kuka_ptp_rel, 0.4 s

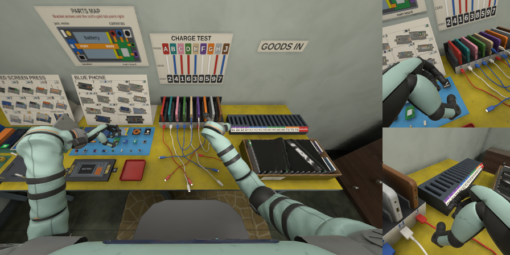R joints 24 4 -26 93 4 -114 154, 526 -158 896, 57 11 -82, 19 -98 1, 14, tips 14 21 91, 14 58 91, 5 36 63. L joints 2 26 22 130 94 -108 61, 377 286 1012, 3 -57 -82, -100 -4 0, 14, tips 14 -21 91, 14 -58 91, 6 -37 62. Torso joints 319. Base. Head 0 49. Camera 98 1 1442, 62 0 -79, 0 -100 0

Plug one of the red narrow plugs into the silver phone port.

R: PTP_REL {A1 -6.25, A2 7.10, A3 -3.83, A4 18.08, A5 8.11, A6 1.48, A7 -12.70}
R: GRIP(13.6)
L: GRIP(14.6)
